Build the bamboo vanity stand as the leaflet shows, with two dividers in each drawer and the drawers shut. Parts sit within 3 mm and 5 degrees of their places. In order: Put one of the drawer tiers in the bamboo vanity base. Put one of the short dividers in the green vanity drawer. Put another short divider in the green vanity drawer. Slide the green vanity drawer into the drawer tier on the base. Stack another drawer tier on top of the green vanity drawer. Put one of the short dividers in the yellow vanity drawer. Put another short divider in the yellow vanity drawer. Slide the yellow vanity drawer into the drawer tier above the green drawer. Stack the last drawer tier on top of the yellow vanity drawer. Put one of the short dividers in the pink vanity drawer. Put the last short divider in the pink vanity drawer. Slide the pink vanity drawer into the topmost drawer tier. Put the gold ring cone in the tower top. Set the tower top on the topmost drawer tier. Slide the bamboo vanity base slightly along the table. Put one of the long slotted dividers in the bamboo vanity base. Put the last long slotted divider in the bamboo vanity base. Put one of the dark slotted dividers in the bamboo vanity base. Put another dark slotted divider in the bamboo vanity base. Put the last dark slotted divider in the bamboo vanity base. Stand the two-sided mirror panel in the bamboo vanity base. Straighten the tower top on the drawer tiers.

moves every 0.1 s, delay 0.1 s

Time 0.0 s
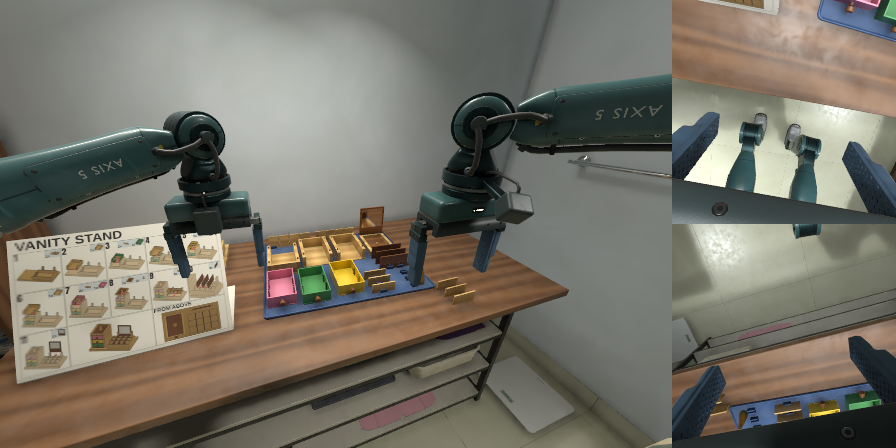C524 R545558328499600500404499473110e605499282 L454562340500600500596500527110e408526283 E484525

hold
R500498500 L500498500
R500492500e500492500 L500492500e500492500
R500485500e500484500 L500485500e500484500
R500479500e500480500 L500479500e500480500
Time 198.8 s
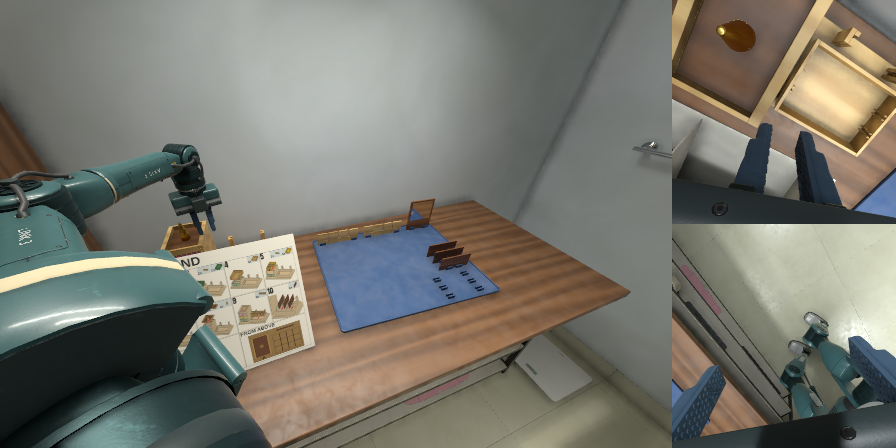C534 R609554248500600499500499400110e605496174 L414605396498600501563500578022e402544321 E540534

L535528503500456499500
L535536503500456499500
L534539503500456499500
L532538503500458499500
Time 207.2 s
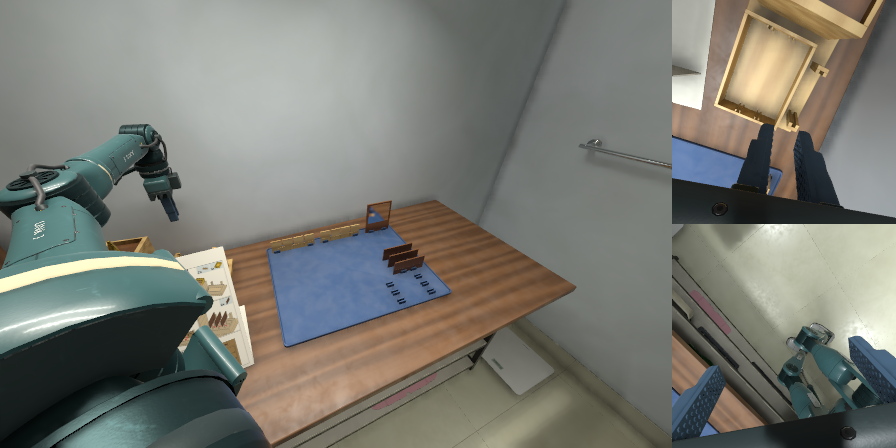C534 R609554248500600499500499400110e607496174 L388594397500600500454500589020e408543325 E540534

B518488493
B508496497
B509498497
B520495494
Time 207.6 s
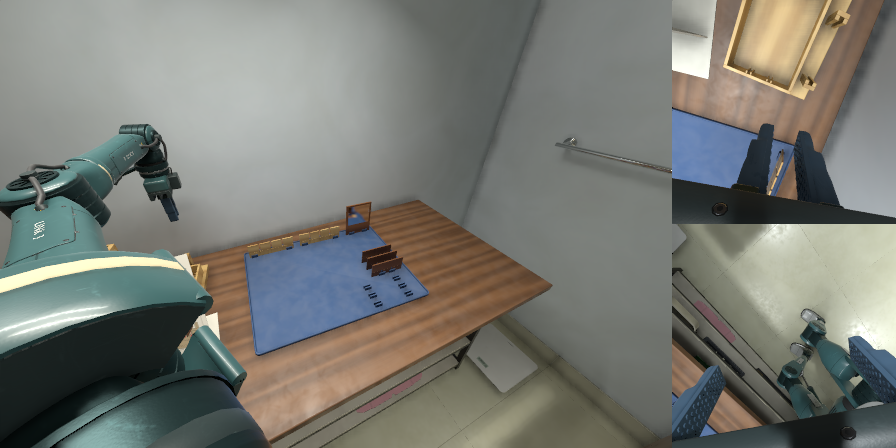C533 R609554248499600499500499400110e606496174 L388593397500600500454500589020e406543325 E540534

B535491489
B547487486
B554485484
B556485484
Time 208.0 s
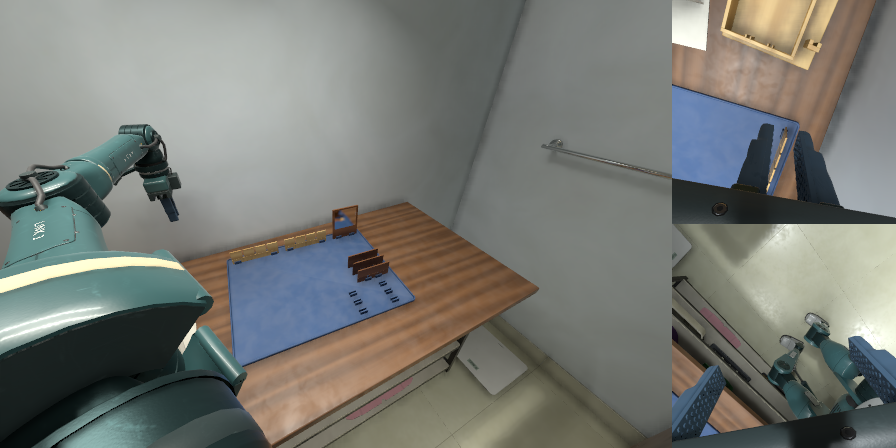C534 R609554248500600499500499400110e607496175 L388594397501600500454500589020e409543327 E540534

B554485485
B547487486
B537490489
B524494493
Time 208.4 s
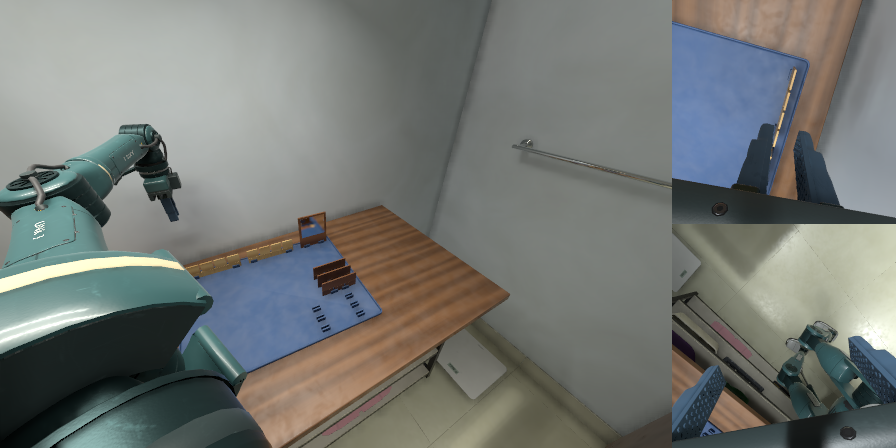C534 R609555248499600499500499400110e606496174 L388594397500600500454500589020e407543325 E540534

B510497497
hold
hold
hold
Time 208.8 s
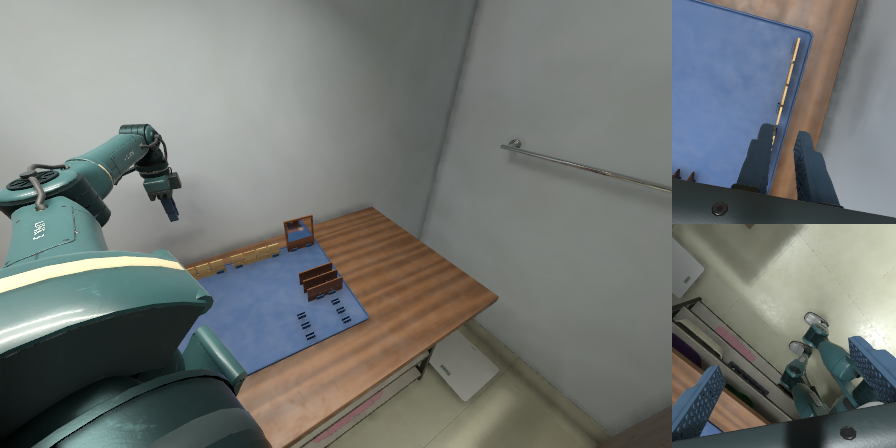C533 R609554248500600499500499400110e605496174 L388594397500600500454500589020e405543324 E540534

hold
hold
hold
hold
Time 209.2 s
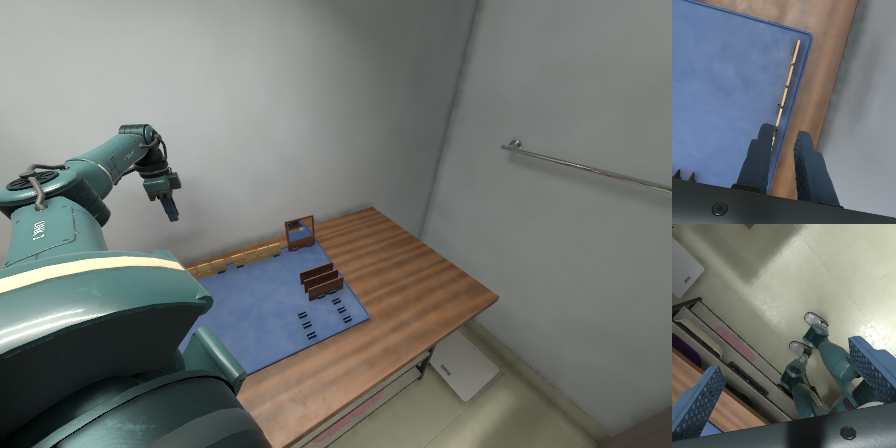C534 R609554248500600499500499400110e605496174 L388594397501600500454500589020e405543324 E540534

hold
R500501500 L500501500
R500505500e500505500 L500505500e500505500
R500512500e500512500 L500512500e500513500
R500518500e500519500 L500518500e500519500
R500523500e500521500 L500523500e500521500
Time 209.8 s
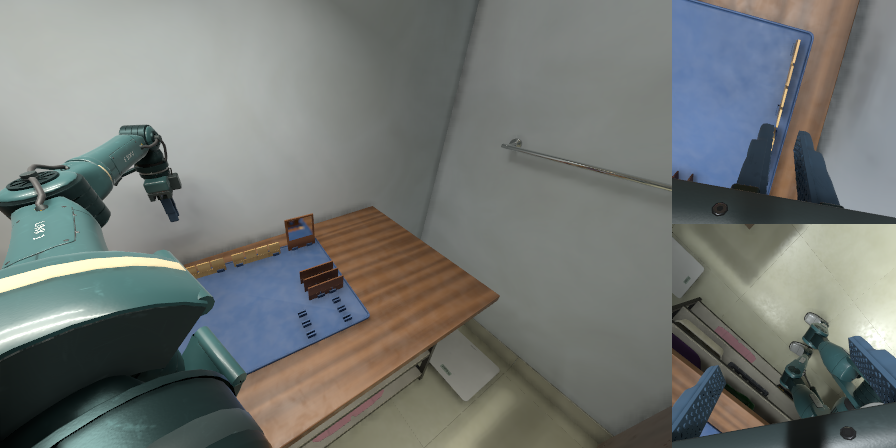C533 R609555248500600499500499400110e605497174 L388594397500600500454500589020e405544324 E540534

R500526500e501522500 L500526500e500521500
R500524500e501521500 L500524500e500521500
R500521500e500521500 L500521500e500520500
R500520500e500520500 L500520500e500520500
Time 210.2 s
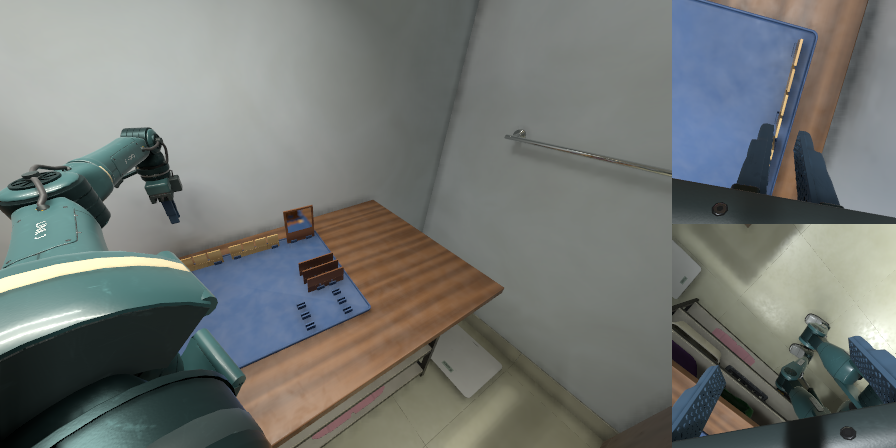C534 R609556248500600499500499400110e605497174 L388596397500600500454500589020e405544324 E540534

R500520500e500520500 L500520500e500520500
R500520500e500520500 L500520500e500520500
R500519500e500520500 L500519500e500520500
R500519500e500520500 L500518500e500520500
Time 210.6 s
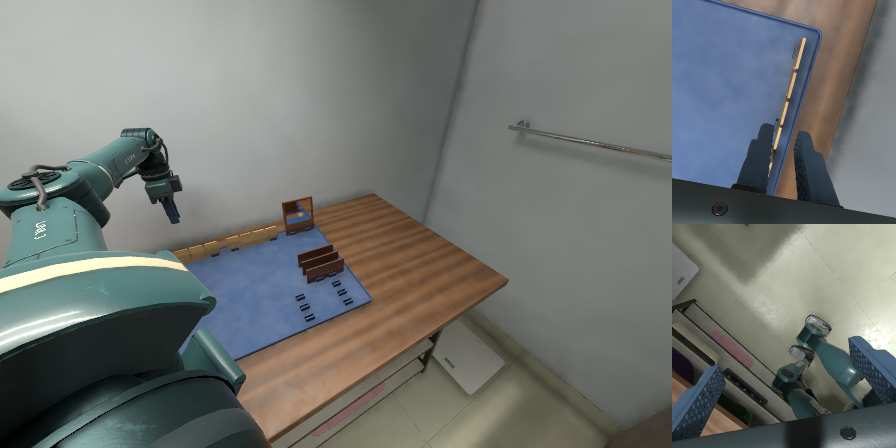C534 R609556248500600499500499400110e605498174 L388596397501600500454500589020e405544324 E540534

R500519500e500520500 L500519500e500520500
R500520500e500520500 L500520500e500520500
R500520500e500520500 L500520500e500520500
R500518500e499519500 L500518500e500520500
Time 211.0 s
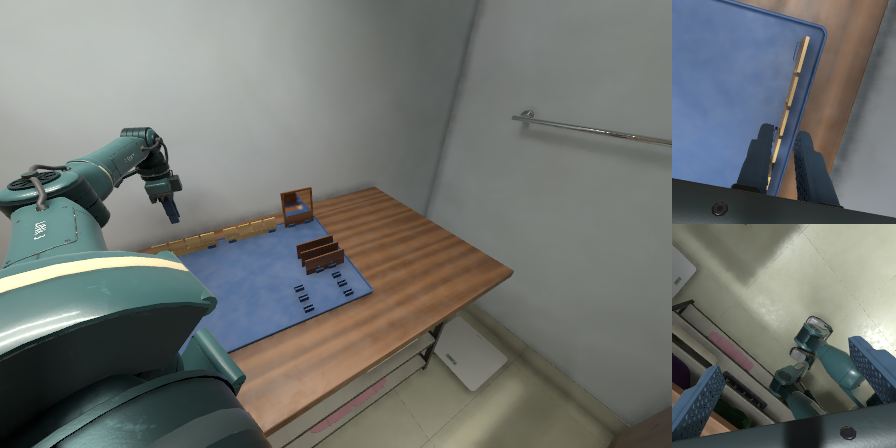C534 R609556248500600499500499400110e605497174 L388595397501600500454500589020e405544324 E540534

R500513500e498519500 L500514500e500520500
R500507500e499512500 L500508500e500513500
hold
hold
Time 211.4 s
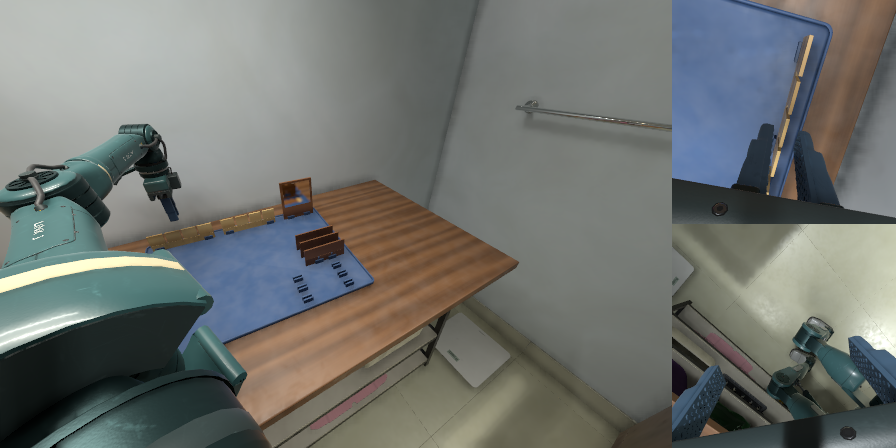C534 R609554248500600499500499400110e605496174 L388593397501600500454500589020e405543324 E540534

hold
hold
hold
L498509501500501500500
L497518502
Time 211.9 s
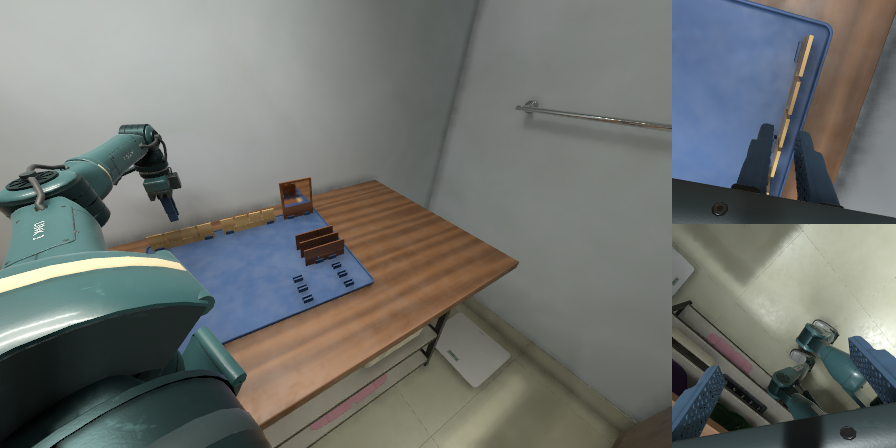C534 R609554248500600499500499400110e605496174 L388594397501600500455500589020e406543325 E540534

L498520502500501500500
L499516501
L500509500
hold
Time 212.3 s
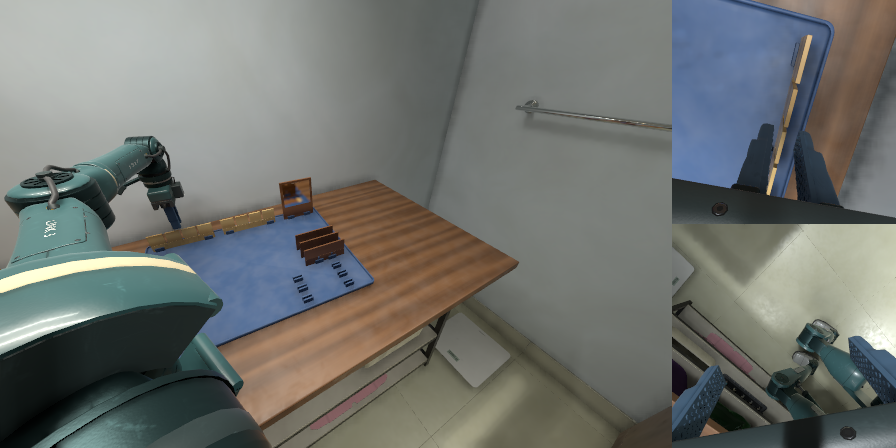C534 R609554248500600499500499400110e605496174 L387602398500600500456500590020e407544325 E540534

hold
hold
L500506501
L499512501
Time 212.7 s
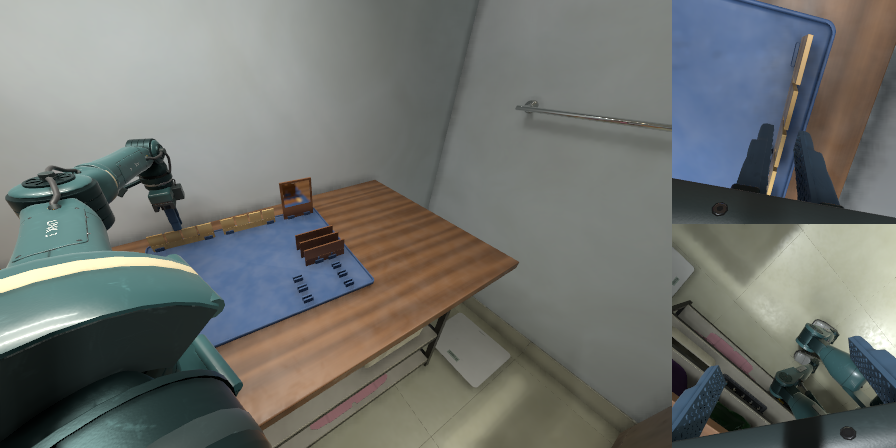C533 R609554248500600499500499400110e605496174 L387603398500600500456500590020e407544326 E540534

L499514500
L500513500
L500512500
L500510500
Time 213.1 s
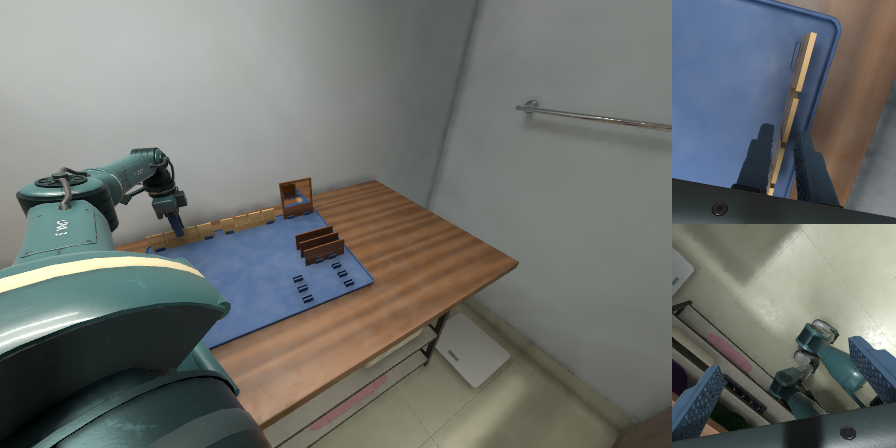C534 R609554248500600499500499400110e605496174 L387609398500600500456500590020e408545326 E540534

L500506500
hold
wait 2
L500500500500500500480
hold
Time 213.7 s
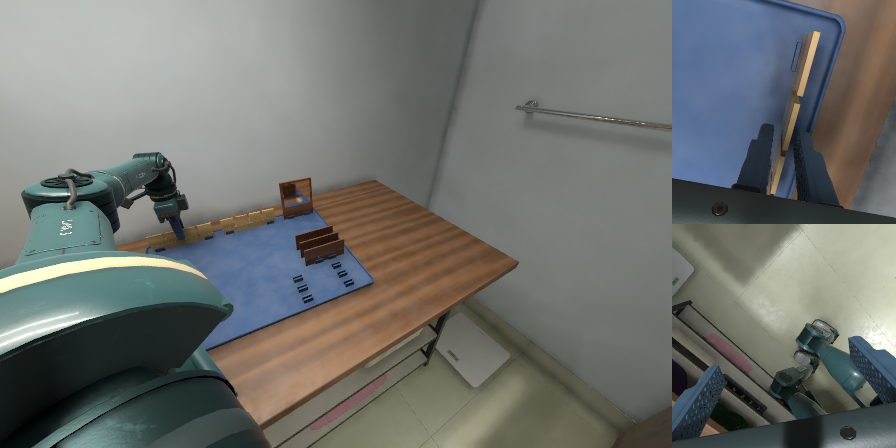C534 R609554248500600499500499400110e605496174 L387610398500600500456500590020e408546327 E540534

hold
hold
hold
hold
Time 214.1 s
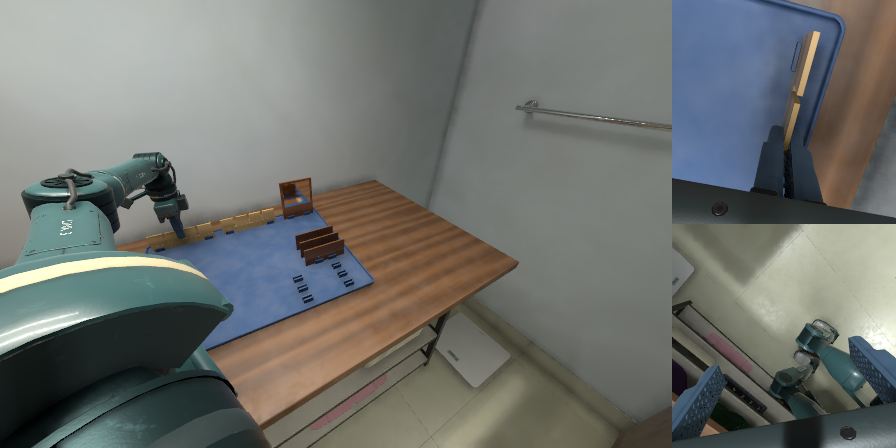C534 R609554248500600499500499400110e605496174 L387610398500600500456500590003e408546327 E540534

L500496500
L500489500
L502481499500502500500
L504474497500504500500
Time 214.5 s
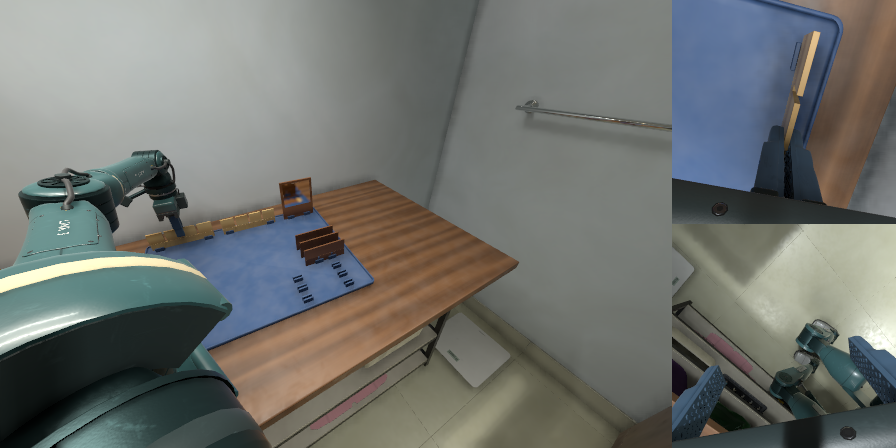C534 R609554248500600499500499400110e605496174 L387607398500600500456500590003e407545326 E540534

L508476493500508500500
L515486489500513500500
L516493488500514500500
L513496490500511500500
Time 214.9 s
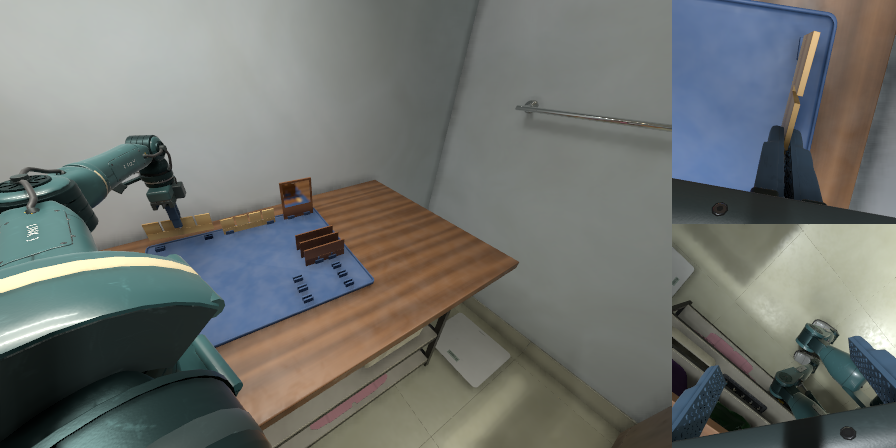C534 R609554248500600499500499400110e605496174 L391599395500600500470500595003e400543319 E540534

L508498493500507500500
hold
hold
hold
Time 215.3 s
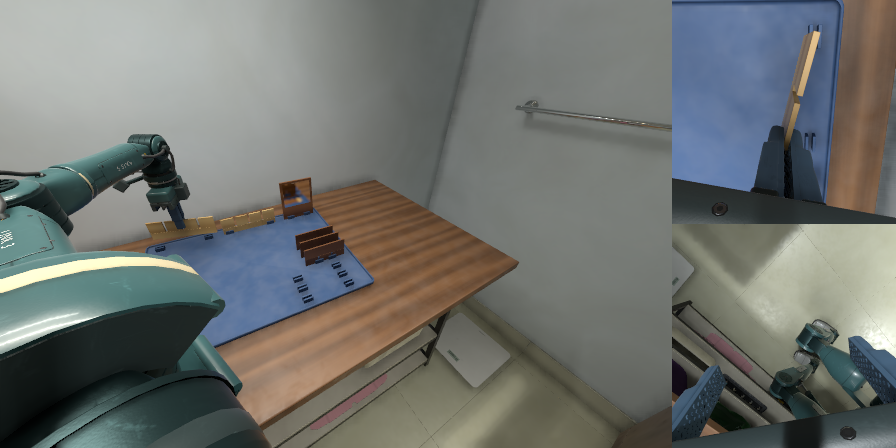C534 R609554248500600499500499400110e605496174 L394598392500600501479499598003e399543317 E540534

hold
hold
hold
L500501501
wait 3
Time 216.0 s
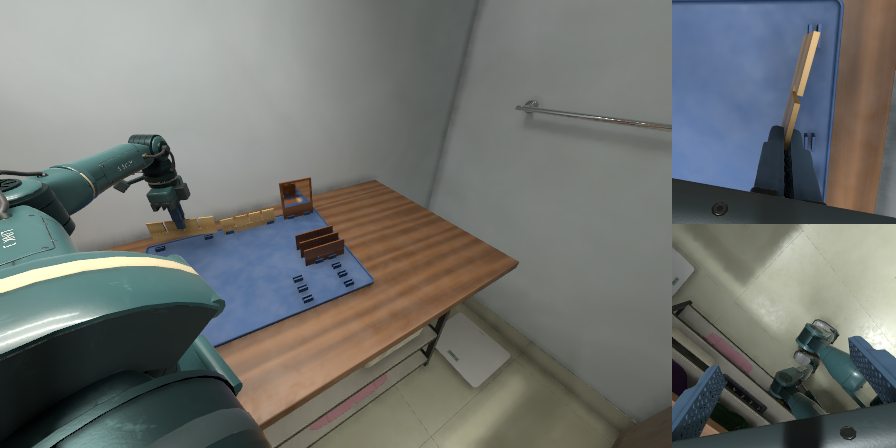C534 R609554248500600499500499400110e605496174 L394598392500600501478499598003e399543317 E540534

R500499500 L499498500
R500494500e500494500 L499493500e500496500
R500487500e500487500 L500487500e500488500
R500481500e500481500 L501482500e500482500
R500477500e499479500 L500477499e500480500
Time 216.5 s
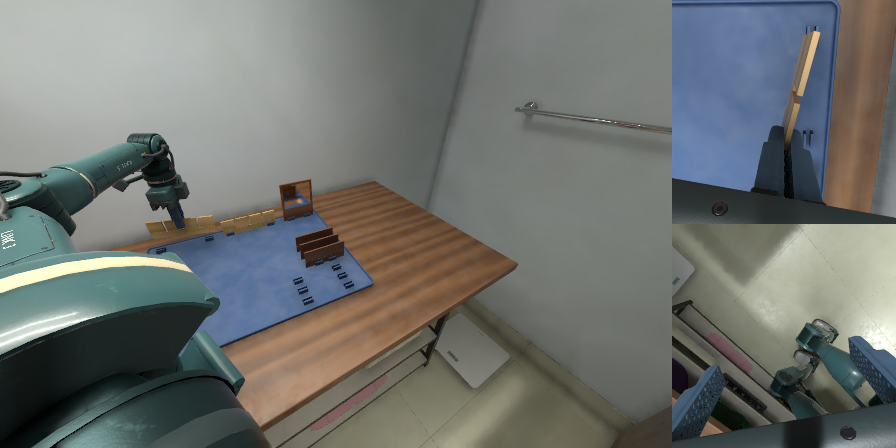C534 R609554248500600499500499400110e605495174 L394597392500600501478499598003e399542317 E540534

R500476500e499479500 L500475500e500480500
R500478500e500480500 L500479500e501481501
R500480500e500480500 L500481500e501480501
R500481500e500480500 L500481500e500480500
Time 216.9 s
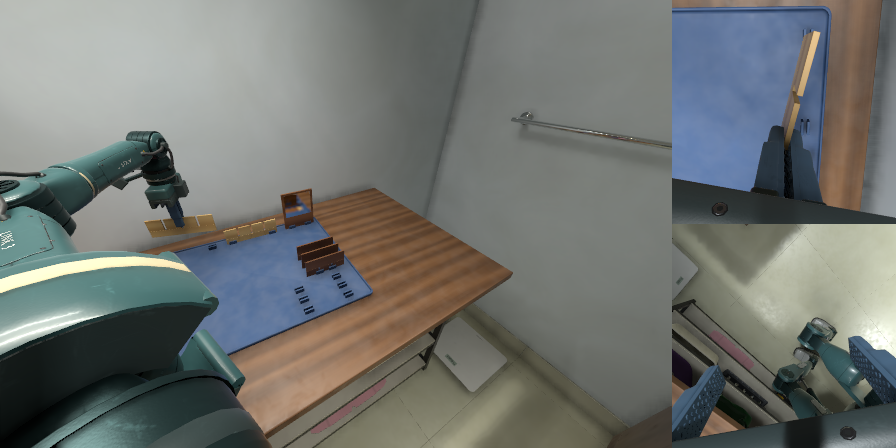C534 R609552248500600499500499400110e605494174 L394596392500600501478499598003e399542317 E540534

R500481500e500480500 L500480500e500480500
R500481500e500480500 L500480500e500480500
R500481500e500480500 L500480500e500480500
R500479500e500480500 L500479500e500480500
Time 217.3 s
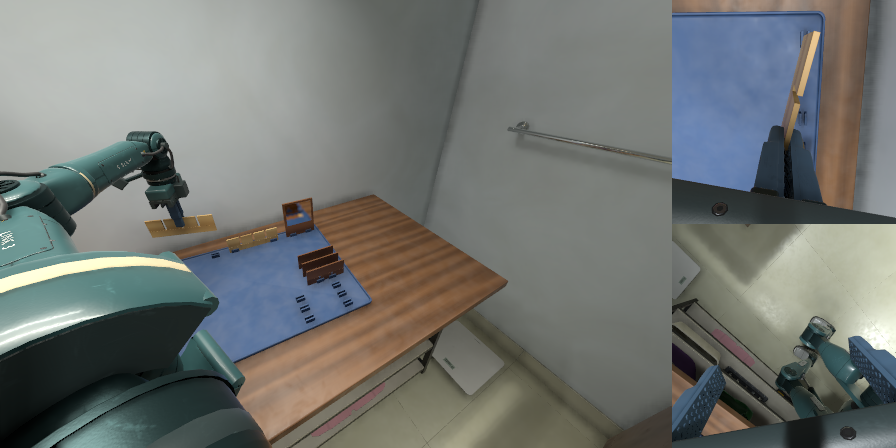C534 R609553248500600499500499400110e605495174 L394596392500600501478499598003e399543317 E540534

R500480500e500480500 L500481500e500480500
R500481500e500480500 L500481500e500480500
R500481500e500480500 L500480500e500480500
R500481500e500480500 L500481500e500480500
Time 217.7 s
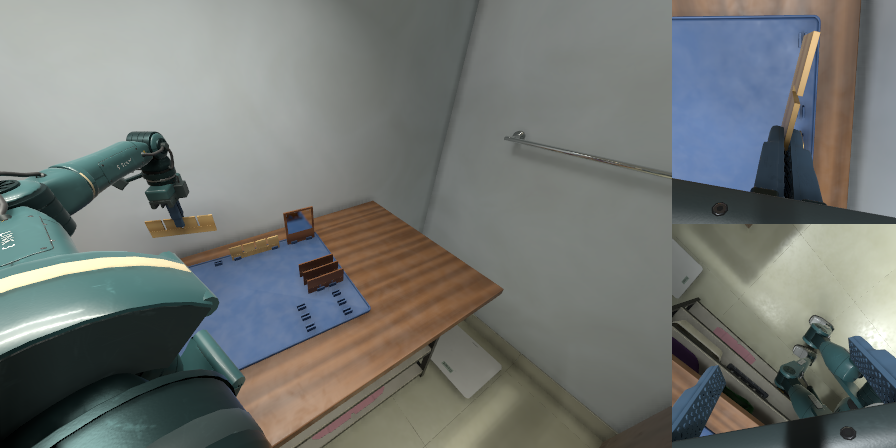C534 R609553248500600499500499400110e605494174 L394596392500600501478499598003e399542317 E540534

R500485500e501482500 L500486500e500480500
R500492500e502488500 L500492500e500486500
hold
hold
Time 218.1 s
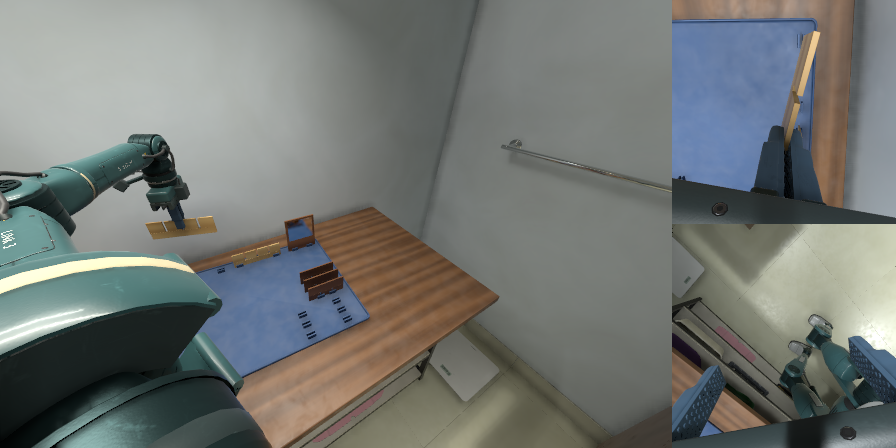C533 R609554248500600499500499400110e605496174 L394598393500600501478499598003e399543317 E540534

hold
hold
B499500500
B492502504
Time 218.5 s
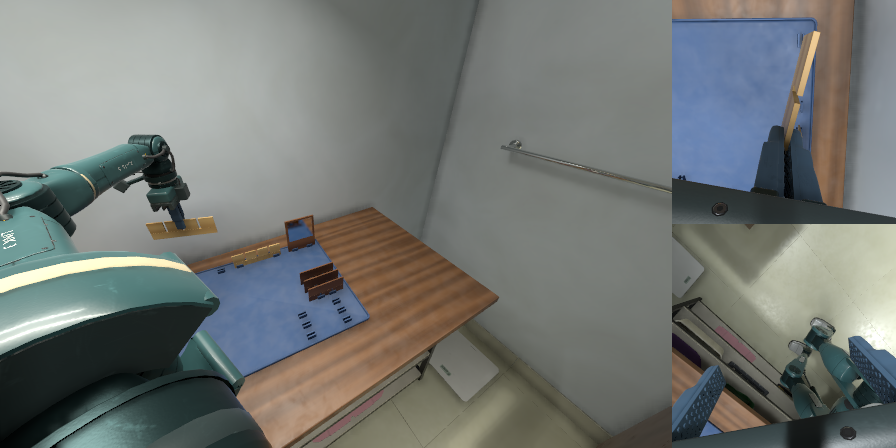C534 R609554248500600499500499400110e605496174 L394598392500600501478499598003e399543317 E540534

B478504510
L498500499500500499500 B463506517
B453508521
L498499498 B452508522
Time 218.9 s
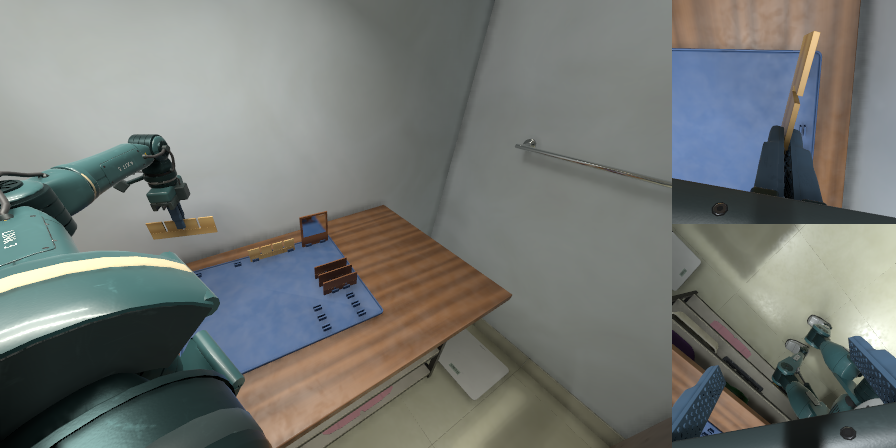C534 R609554248500600499500499400110e605496174 L394598392500600500478500598003e399543317 E540534

B458507519
B471505513
B487503506
B493505504
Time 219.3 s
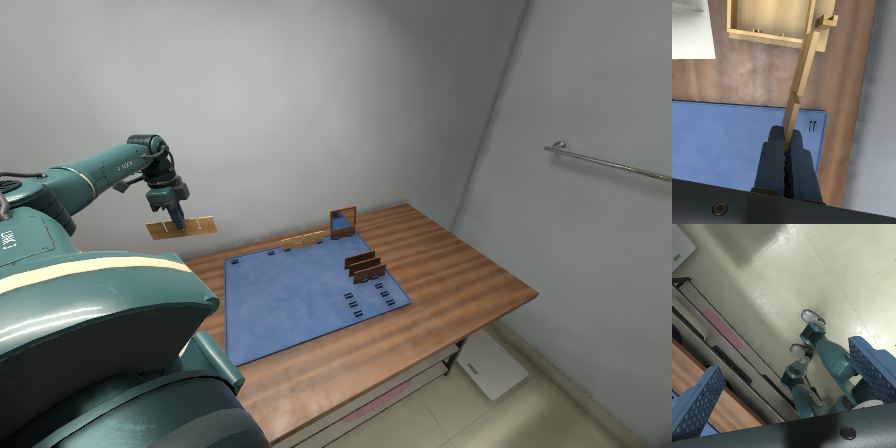C533 R609554248500600500500500400110e606496174 L394598393501600501478499598003e400543318 E540534

B486511508
B474519515
B465525519
B462527520
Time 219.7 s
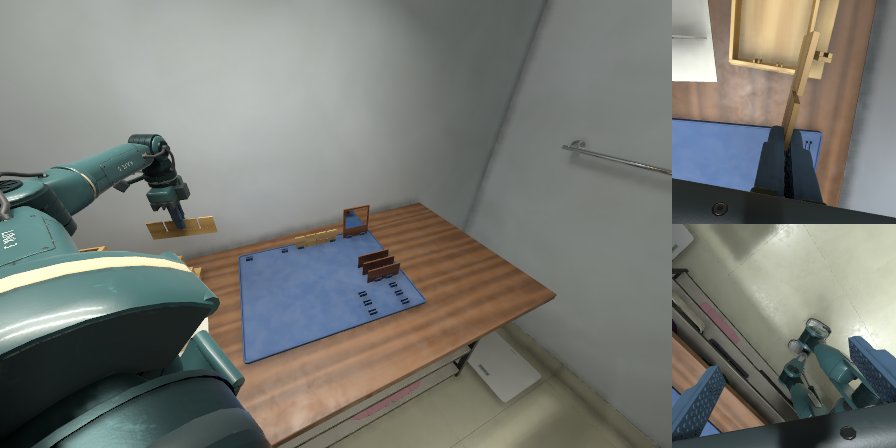C533 R609554248500600499500499400110e605496174 L394598392500600500478500598003e399543317 E540534

B465525519
B473519515
B485511509
hold
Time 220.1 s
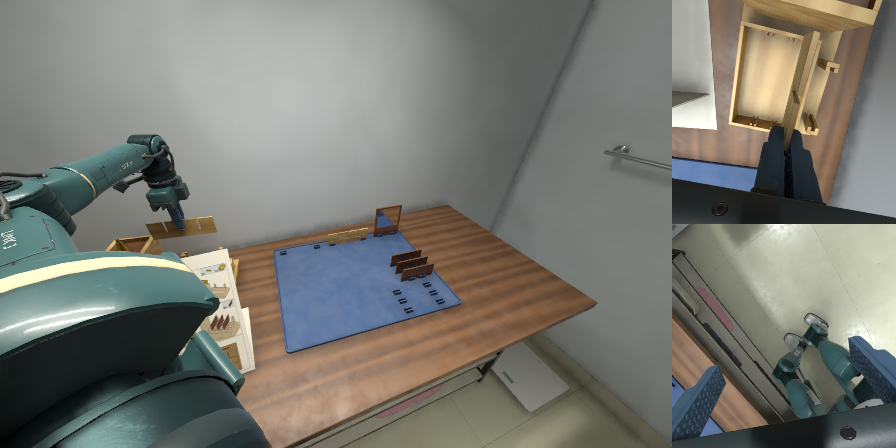C533 R609554248500600499500499400110e606496174 L394598393501600501478500598003e400543317 E540534

hold
hold
hold
hold
